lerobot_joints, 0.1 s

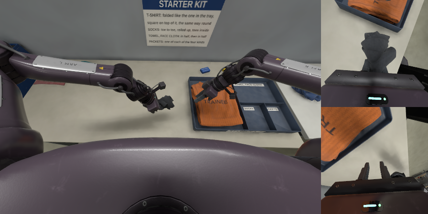R joints 95 67 -111 109 -56 18 73, 437 -211 192, -2 45 -89, -87 44 24, 31. L joints 96 38 -114 123 -42 -11 -85, 389 -2 191, 14 -45 -88, -96 -29 0, 18. Torso joints 844. Base. Head 0 63. Camera 118 -1 714, 45 0 -89, 0 -100 0
{"right_j1.pos": 95.2, "right_j2.pos": 66.6, "right_j3.pos": -110.8, "right_j4.pos": 108.8, "right_j5.pos": -56.5, "right_j6.pos": 17.5, "right_j7.pos": 73.3, "right_grip.pos": 28, "left_j1.pos": 95.6, "left_j2.pos": 37.5, "left_j3.pos": -114.1, "left_j4.pos": 122.6, "left_j5.pos": -41.7, "left_j6.pos": -11.4, "left_j7.pos": -84.8, "left_grip.pos": 16, "t1.pos": 843.7, "forward.pos": 0.0, "left.pos": 0.0, "turn_left.pos": 0.0, "pan.pos": -0.1, "tilt.pos": 63.0}

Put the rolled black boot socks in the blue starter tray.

{"right_j1.pos": 95.2, "right_j2.pos": 66.7, "right_j3.pos": -110.8, "right_j4.pos": 108.9, "right_j5.pos": -56.5, "right_j6.pos": 17.5, "right_j7.pos": 73.3, "right_grip.pos": 28, "left_j1.pos": 95.6, "left_j2.pos": 37.5, "left_j3.pos": -114.1, "left_j4.pos": 122.6, "left_j5.pos": -41.7, "left_j6.pos": -11.3, "left_j7.pos": -84.9, "left_grip.pos": 11, "t1.pos": 843.7, "forward.pos": -2.1, "left.pos": -56.0, "turn_left.pos": 0.1, "pan.pos": 0.0, "tilt.pos": 63.0}
